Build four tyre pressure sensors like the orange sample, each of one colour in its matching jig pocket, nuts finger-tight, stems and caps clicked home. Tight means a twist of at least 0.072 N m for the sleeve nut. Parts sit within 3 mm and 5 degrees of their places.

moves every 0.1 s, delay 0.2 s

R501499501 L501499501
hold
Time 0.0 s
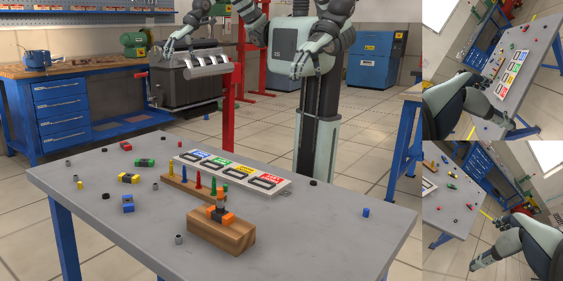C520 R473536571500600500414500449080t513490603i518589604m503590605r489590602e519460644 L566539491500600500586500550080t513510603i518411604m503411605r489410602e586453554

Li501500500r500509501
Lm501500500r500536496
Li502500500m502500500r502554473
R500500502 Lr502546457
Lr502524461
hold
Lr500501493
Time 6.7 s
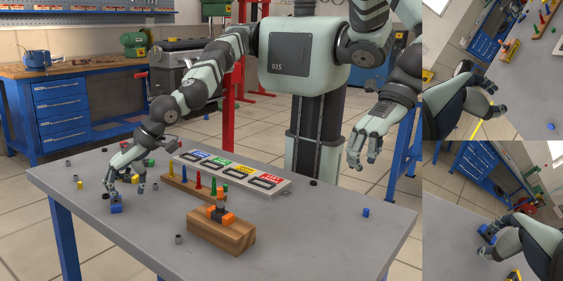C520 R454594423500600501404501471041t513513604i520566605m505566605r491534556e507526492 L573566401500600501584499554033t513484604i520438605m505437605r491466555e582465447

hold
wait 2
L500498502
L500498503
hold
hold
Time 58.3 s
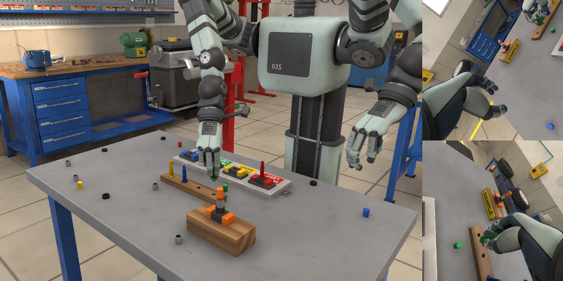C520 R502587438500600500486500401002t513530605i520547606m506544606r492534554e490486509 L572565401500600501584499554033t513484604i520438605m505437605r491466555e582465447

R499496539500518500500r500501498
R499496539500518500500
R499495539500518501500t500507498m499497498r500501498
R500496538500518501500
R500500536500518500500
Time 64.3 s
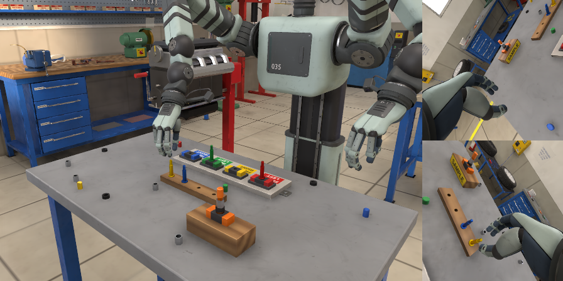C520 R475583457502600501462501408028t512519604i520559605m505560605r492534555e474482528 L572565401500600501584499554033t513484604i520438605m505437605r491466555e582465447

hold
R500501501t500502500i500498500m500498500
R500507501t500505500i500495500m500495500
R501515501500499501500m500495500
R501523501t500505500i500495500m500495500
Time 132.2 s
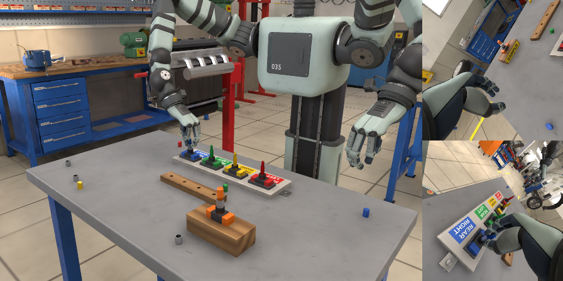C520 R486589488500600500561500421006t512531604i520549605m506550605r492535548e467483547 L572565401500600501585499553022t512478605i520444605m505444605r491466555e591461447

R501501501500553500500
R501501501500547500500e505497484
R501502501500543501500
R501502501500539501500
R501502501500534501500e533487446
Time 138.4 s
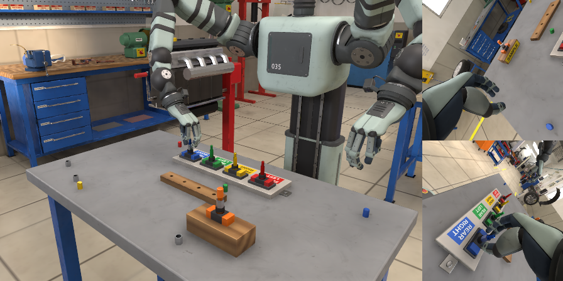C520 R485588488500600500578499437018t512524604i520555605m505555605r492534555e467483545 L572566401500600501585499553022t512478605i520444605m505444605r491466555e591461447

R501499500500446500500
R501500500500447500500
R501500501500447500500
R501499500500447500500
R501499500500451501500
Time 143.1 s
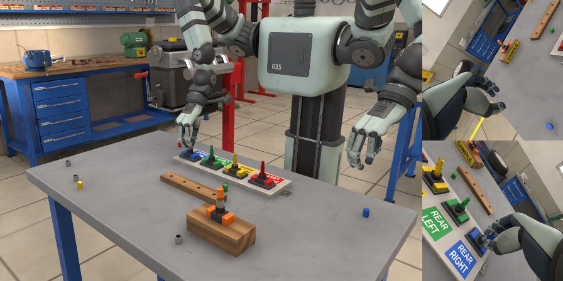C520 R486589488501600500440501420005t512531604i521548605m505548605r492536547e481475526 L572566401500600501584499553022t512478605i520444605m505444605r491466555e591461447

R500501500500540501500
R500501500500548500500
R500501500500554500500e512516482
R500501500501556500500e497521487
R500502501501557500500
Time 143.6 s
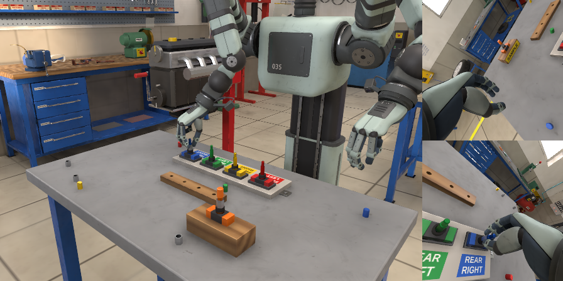C520 R486589488501600499403501477005t512531604i521548605m504548605r492536547e502477507 L573566401500600501585499553022t512478605i520444605m505444605r491466555e591461447

R500501501501557500500
R501501501500553500500
R500501501500549499500
R500501501500537499500
R500501501500519499500
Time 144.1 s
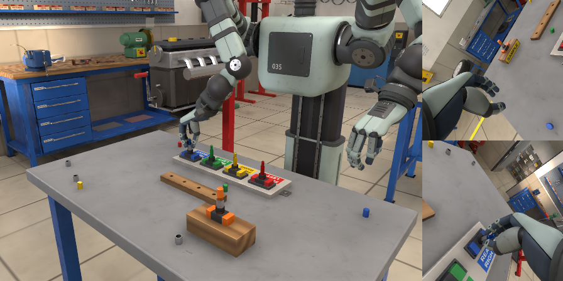C520 R486589487500600500433500574005t512531604i521548605m504548605r492536547e498488502 L573566401500600501585499553022t512478605i520444605m505444605r491466555e591461447

hold
hold
Rt501507498m500497498
Rt500502500i499499500m500499500
Rt500499500i500501500m500501500
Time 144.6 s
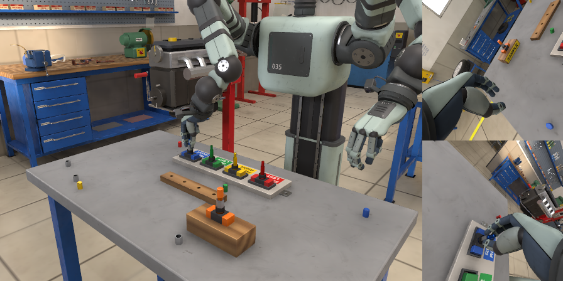C520 R486589487500600500454500589005t512530604i521548605m504548605r492536547e497490502 L573566401500600501585499553022t512478605i520444605m505444605r491466555e591461447

R501500501
Rt500499500i500501500m500501500
Ri500501500m500501500
Rt500497500i500503500m500503500
Rt500497500i500504500m500505500
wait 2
Rt501499500r500499504
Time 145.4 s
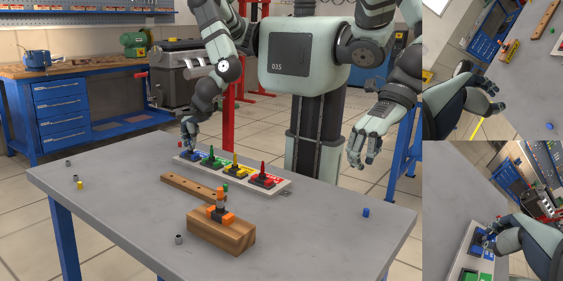C520 R486589487501600500453500588014t511526604i521553605m504553605r492536547e497490502 L572566401500600501585499553022t512478605i520444605m505444605r491466555e591461447

Rt501498500i499501500m501500500r500498505
R500498502m501500500r500498506
Rr500499505
R500497501500497500500
R500498501500482500500
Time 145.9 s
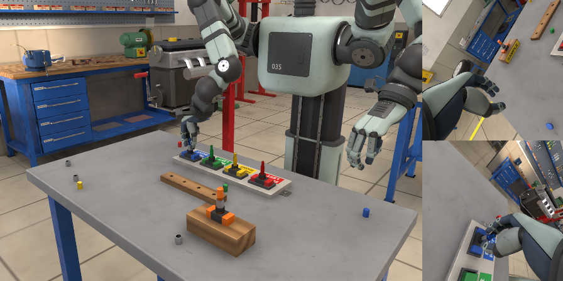C520 R486589487501600500453500588018t512524604i520555605m505555605r492533553e497490502 L572566401500600501584499553022t512478605i520444605m505444605r491466555e591461447

R500499502500465501500
R501500503500452501500
R501499502500446500500
R501499502500445500500
R500500502500444500500
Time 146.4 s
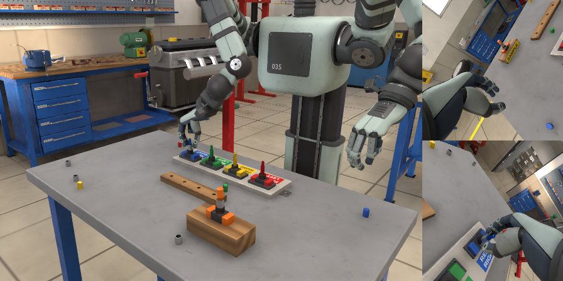C520 R486589487500600500410500544018t512524604i520555605m505555605r492533555e502482503 L573566401500600501585499553022t512478605i520444605m505444605r491466555e591461447

R500500502500443500500
R500499502500445500500
R500499502499453500500
R500500502499461499500
R499500501500465499500
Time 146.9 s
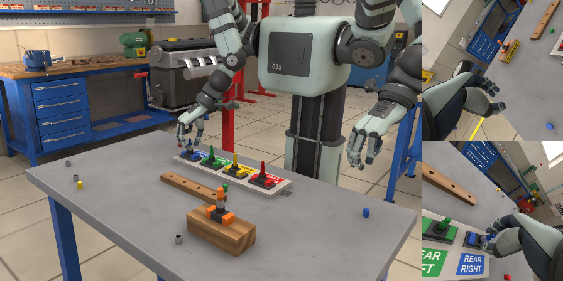C520 R487588488500600501409501458018t512524604i520555605m505555605r492533555e500476509 L572566401500600501585499553022t512478605i520444605m505444605r491466555e591461447

R499499501500466500500
R500499502500467500500
R500500502500467500500e459511556
R500500502500467500500e474507544
R500499501499462500500e487502531
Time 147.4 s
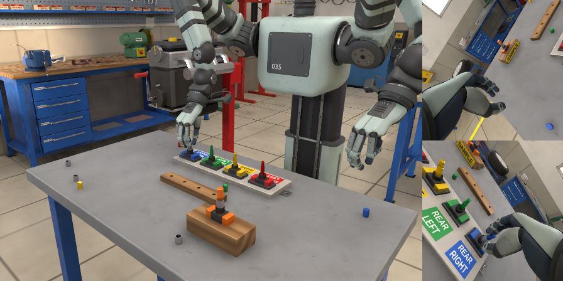C520 R486589489501600501454501411018t512524604i520555605m505555605r492533555e473478536 L572566401500600501585499553022t512478605i520444605m505444605r491466555e591461447

R500499500499456500500
R500499499499451500500
R499499500500447500500
R499499501500444500500
R500499501500443500500
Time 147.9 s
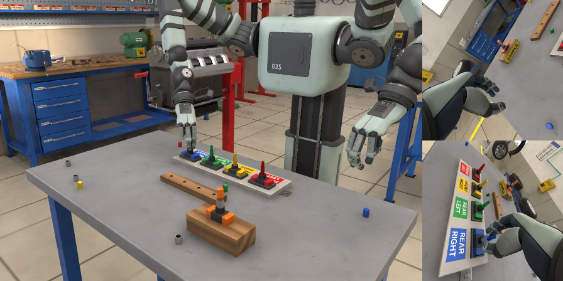C520 R486588488500600500531500405018t512524604i520555605m505555605r492533555e468480548 L572566401500600501584499553022t512478605i520444605m505444605r491466555e591461447

R501500501500443500500
R501500501500443500500
R501500501501446500500
R501499500501451500500
R501499501501465499500
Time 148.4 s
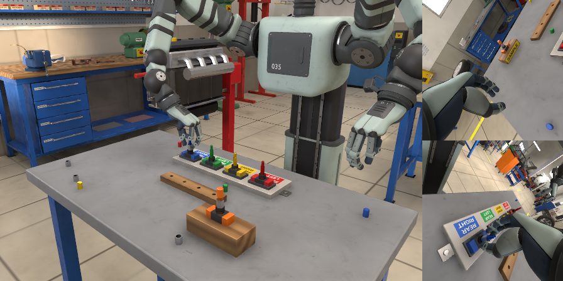C520 R485589488500600500594500466018t512524604i520555605m505555605r492533555e470482536 L572566401500600501584499553022t512478605i520444605m505444605r491466555e591461447

R501499501500483499500
R500500502500496500500
hold
hold
hold
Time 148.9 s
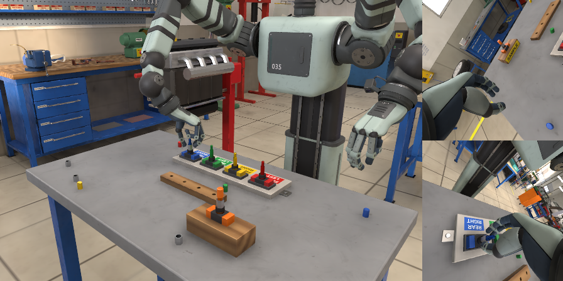C520 R485589488501600500600499506018t512524604i520555605m505555605r492533555e476484524 L572566401500600501585499553022t512478605i520444605m505444605r491466555e591461447

hold
hold
hold
R500499501500501500500t500501500i500498500m500498500
R500499501500502500500t500504500i500495500m500495500
hold
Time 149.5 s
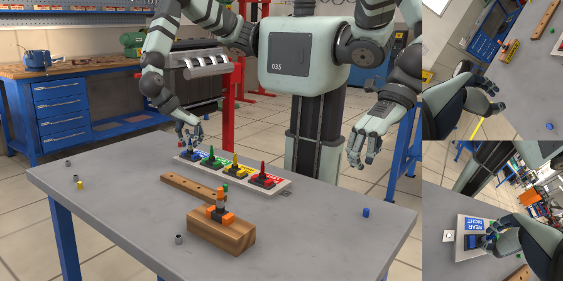C520 R485589488501600500600499506018t512524604i520555605m505555605r492533555e476484524 L572566401500600501585499553022t512478605i520444605m505444605r491466555e591461447

Ri500495500m500495500
Rt500503500m500499500
R500500501499501500500t500501500i500499500
R500501502499507500500t501504499i499498499m500498499r500501498
R500502502500516500500t501505498m500497498r500500497
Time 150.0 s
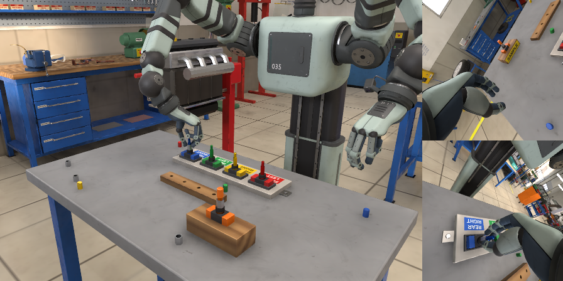C520 R485588488501600500600499504010t512528604i520550606m505551605r492533555e476484524 L572566401500600501584499553022t512478605i520444605m505444605r491466555e591461447

R501502502500532500500t501505498m500496498
R501501502500545500500t501506499i500496499m500496499r500500498
R501500502500552500500r500500498
R501501502500553500500t501506499r500500498
R501501502500553500500t501507498i499495499m499496499r500500498
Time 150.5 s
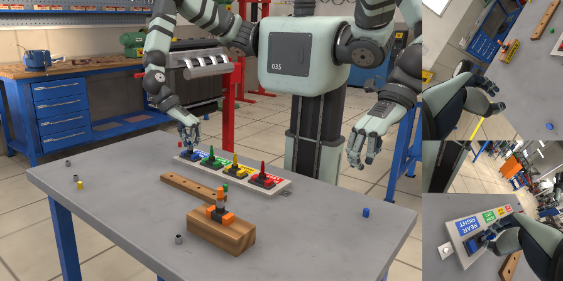C520 R485589488500600500584500446007t512529604i520549605m506549605r492534552e469482538 L572566401500600501585499553022t512478605i520444605m505444605r491466555e591461447

R501501501500554500500t502508497i499495498m499496498r500500498
R501501501500554500500t502509497m499495498r500500498
R502501501500552500500m500496498r500501498
R502501500500546500500e507495483
R501501500500540501500e512494473
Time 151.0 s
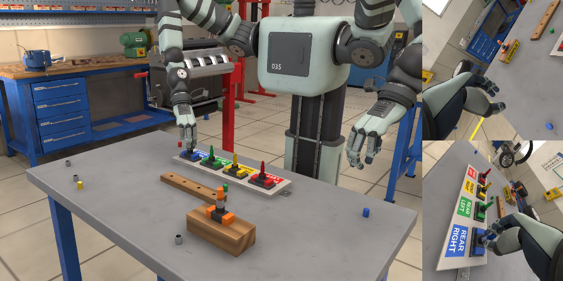C520 R486589488501600500514500401006t512530604i520549605m505548605r492534549e468480547 L572565401500600501584499553022t512478605i520444605m505444605r491466555e591461447

R501501501500536501500
R501501501500534501500r499501499
R502501500501533500500
R502501500501532500500
R501501500500534501500e551500449
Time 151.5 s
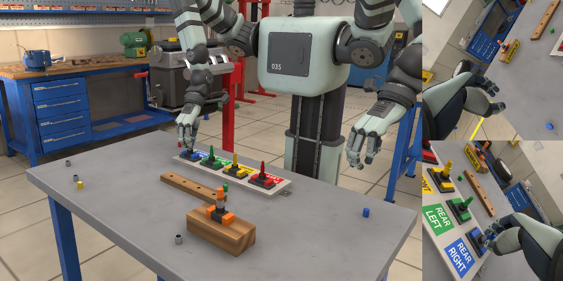C520 R486589488501600500448500415006t512530604i521549605m505548605r491535547e477476532 L572566401500600501584499553022t512478605i520444605m505444605r491466555e591461447

R500501500500536501500e535510462
R500501500500540501500e526513471
R500501500500545500500
R500501500500550500500
R501501500501554500500
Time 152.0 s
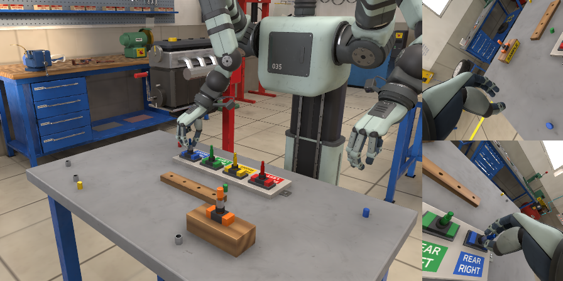C520 R486589488501600499407501463006t512530604i521549605m505548605r491536547e498476510 L573566401500600501584499553022t512478605i520444605m505444605r491466555e591461447

R501501500501555500500
R500501500501555500500t503508497i498494498r500501500
R500501500500553499500
R501501501500550499500
R501501501500544499500
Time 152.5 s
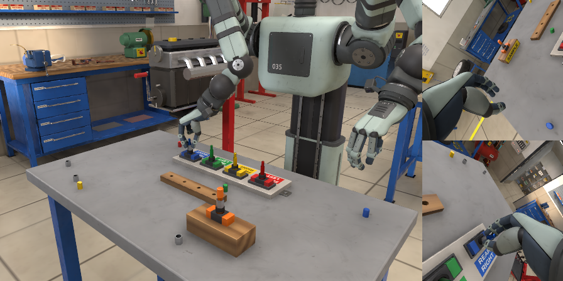C520 R486589487500600500416500554006t512530603i520549605m505548605r491536547e504482503 L573566401500600501584499553022t512478605i520444605m505444605r491466555e591461447

R501501501500529499500
R501501501500512499500
hold
hold
Rt502505499i499497499m500498499
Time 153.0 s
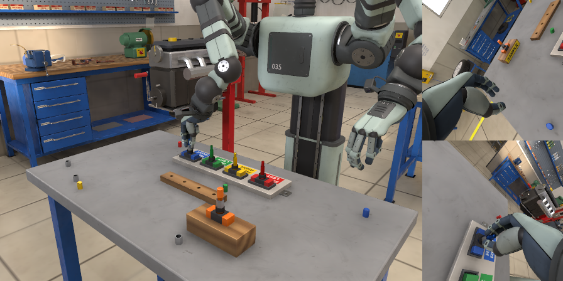C520 R485589487500600500454500589006t512529603i520549605m505548604r491537547e499488502 L572566401500600501585499553022t512478605i520444605m505444605r491466555e591461447

R500500500t500501500i500499500m500499500
Rt500499500i500501500m500501500
Rt500499500
R501500501t500499500i500501500m500501500
Rt500499500i500501500m500502500
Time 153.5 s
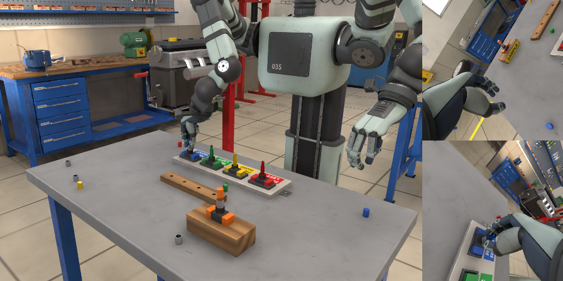C520 R485589487500600500454500589009t512528604i520550605m505549605r491537547e499488502 L572566401500600501585499553022t512478605i520444605m505444605r491466555e591461447

Rt500497500i500502500m500503500
Rt500498500i500502500m500503500
Rt500499500i499502499
Ri500501500
Rm500499500
R500499502m500499500
R500498502i500499500
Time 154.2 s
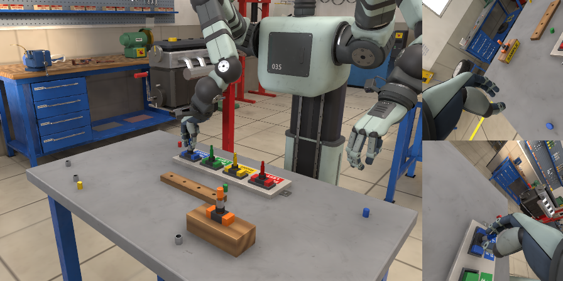C520 R486589487501600500454500589014t512526604i520553605m505553605r491537547e499488502 L573566401500600501584499553022t512478605i520444605m505444605r491466555e591461447

R500497501
R500497501500492500500
R500498501500476500500
R501499502500461500500e510488502
R501499502500452501500
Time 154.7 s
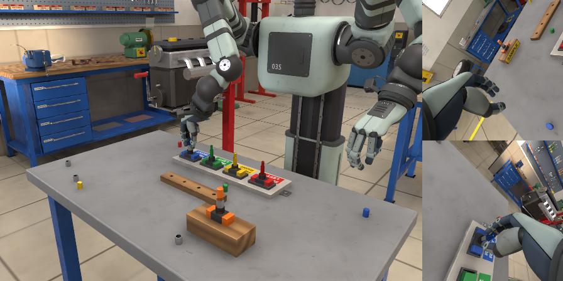C520 R486589487501600500441500581014t512526604i520553605m505552605r491537547e501486502 L572566401500600501585499553022t512478605i520444605m505444605r491466555e591461447

R500499502500447501500
R500500502500447500500
R500500502500446500500i500501500m500501500r500499501
R500500502499446500500t501499500i500502500m500502500r500499504
R500499502499449500500r501498505
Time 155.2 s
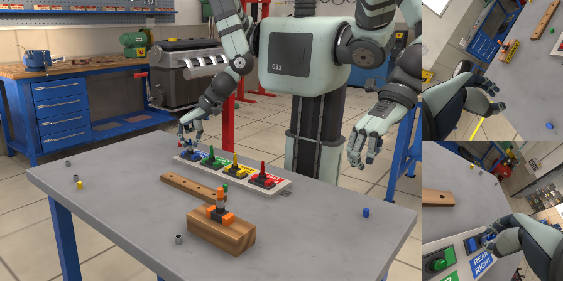C520 R486589487501600501401500512014t512526604i520553605m505552605r491537547e505480504 L573566401500600501584499553022t512478605i520444605m505444605r491466555e591461447

R500499502500456500500t501498501m500502500r501498505e467495523
R500499502500461500500t500498501r500499504
R500500502500464499500r500499503
R500500502500466499500
R500500502500468500500r500500502e455506551
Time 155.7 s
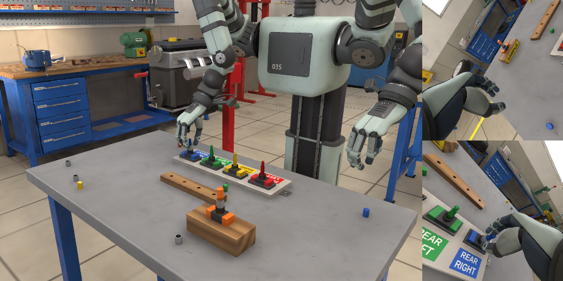C520 R486589488501600501427501432018t512524604i520555605m505555605r491534554e488475519 L572566401500600501585499553022t512478605i520444605m505444605r491466555e591461447

R500500502499467500500r500500501e468504546
R500499501499464500500e479501537
R500498500499462500500e486501528
R500499500499459500500
R499500500500453500500
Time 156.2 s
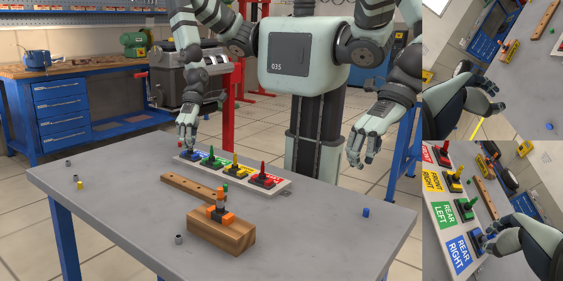C520 R486588488501600500479500402018t512523605i520555605m505555605r492534555e473476539 L572565401500600501585499553022t512478605i520444605m505444605r491466555e591461447

R499500501500449500500
R499499502500451500500
R500499502500459500500
R501499501500476500500
hold
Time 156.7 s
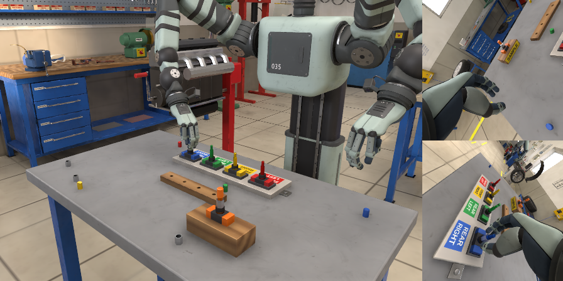C520 R485588488501600500551500414018t512523605i520555605m505555605r492534555e469479544 L572566401500600501585499553022t512478605i520444605m505444605r491466555e591461447

hold
hold
R501500501500501500500t500503500i500498500m500498500
R501500501500502500500t500506500i500496500m500496500
R501500501500502500500i500496500
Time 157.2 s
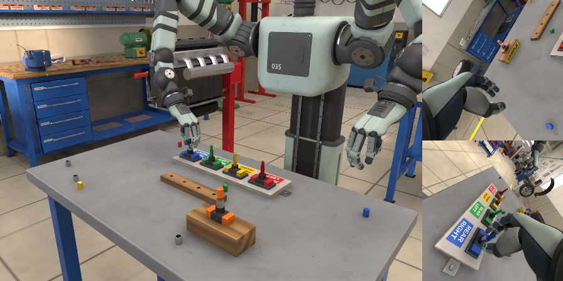C520 R485588488501600500562500422018t512524605i520554605m505555605r492534555e470480542 L572565401500600501584499553022t512478605i520444605m505444605r491466555e591461447

Rt500505500i500495500m500496500
Rt500501500i500499500m501500500
Rt501508497i499497499m500497499r500500499
Rt501513495i499495498m500495497r500500497
Rt502514495i499494498m499493497
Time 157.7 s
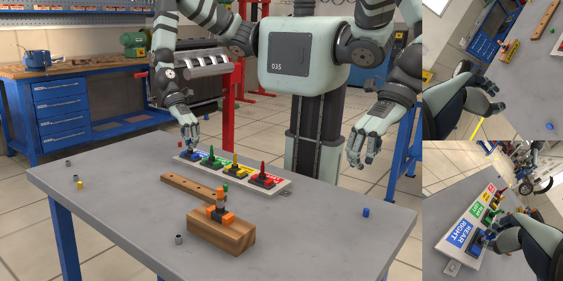C520 R486589488501600500561500420010t512528605i520550605m505552605r492534555e470480542 L572566401500600501585499553022t512478605i520444605m505444605r491466555e591461447

R501501500500503500500i499494498m500492497
R501502500500507500500t501512496r500500498
R501503501500512500500r500500498
R501504501500518500500t501514495i499494498r500500498
R501504501500530500500t502516493i498493497m499492496r500500498
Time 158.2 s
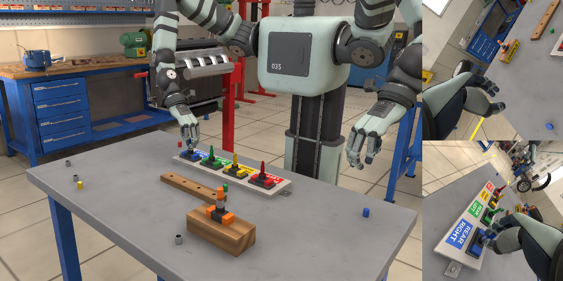C520 R486589488501600500555500417006t513531604i520549605m505550605r492534552e469480542 L572566401500600501585499553022t512478605i520444605m505444605r491466555e591461447

R501504501500542500500t502518492i498492497m499491496r500500498
R501504501501548500500i498493497r500501498
R501504501501548500500r500501498
R500504501501543500500e515497469
R500504501501538500500e517499466
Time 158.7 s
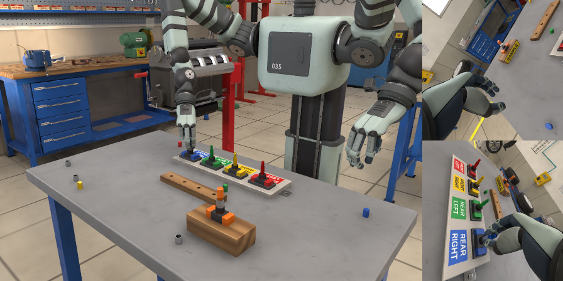C520 R486589488501600500486500401005t511532603i519548604m505551605r492535549e472477540 L572565401500600501584499553022t512478605i520444605m505444605r491466555e591461447

R500504502500534501500t505517493i499494498m500489495r500501499e521502461
R500504502500533501500e528503453
R500504501500533500500e539503448
R499503501500534500500e546503450
R500504501500536501500t508517494
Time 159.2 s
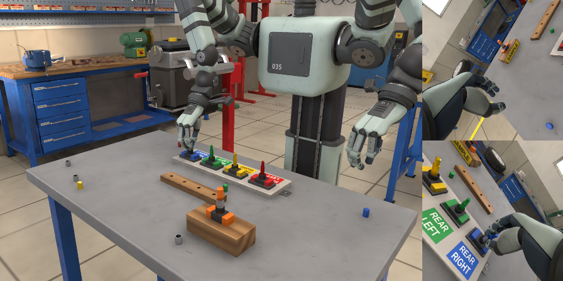C520 R486590488501600500432501427004t509532603i520547604m505551605r492536547e485476520 L572565401500600501584499553022t512478605i520444605m505444605r491466555e591461447

R500504501501539500500
R500504501500529500500
R499504502500515500500
Rt511517493m499488494
hold
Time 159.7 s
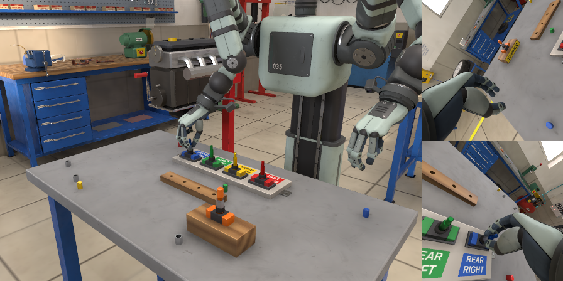C520 R487590488500600500405500469004t508532603i520546604m506552605r492536547e501478507 L573566401500600501585499553022t512478605i520444605m505444605r491466555e590461447

hold
hold
Rt512518493m499488494
hold
R500503502t506509497i499498499m499494497
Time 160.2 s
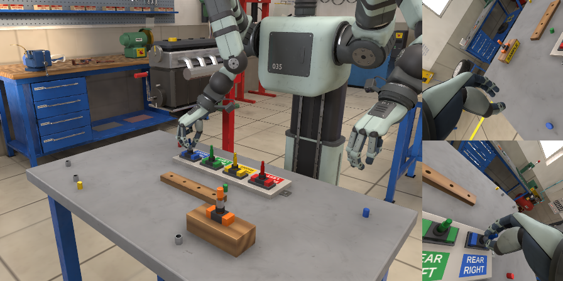C520 R487590488500600500405500469004t509532603i520546604m505551605r492536547e502478507 L573566401500600501585499553022t512478605i520444605m505444605r491466555e590461447

R500502502t499500500i500499500m501500500
R500501502i500501500m501501500
R500500502t500499500m501501500
R500498502m500501500
R500496502t501499500i500502500m500501500
